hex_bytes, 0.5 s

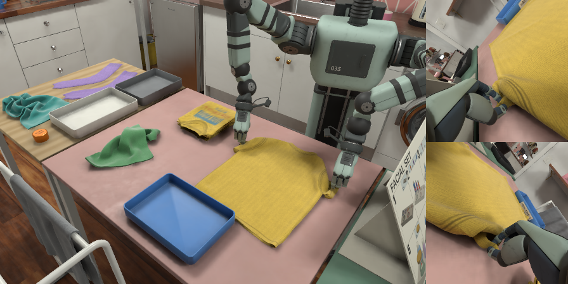R 114 723 984, 0 100 1, -24 1 -97, 0, tips 14 33 102, 15 47 103, 5 37 59, -8 34 52. L 388 722 751, 0 100 0, 45 0 89, 0, tips 15 -33 102, 16 -46 102, 5 -36 58, -8 -34 52. Base. Camera 1534, 0 59 81, 100 0 0

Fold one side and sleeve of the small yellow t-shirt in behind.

801807804800800800E347F777D8297EE86E8248017FF83E8008008367FE7F9806800800800FFF7F48498307F47BE82D8008007D78007F37DD800800800
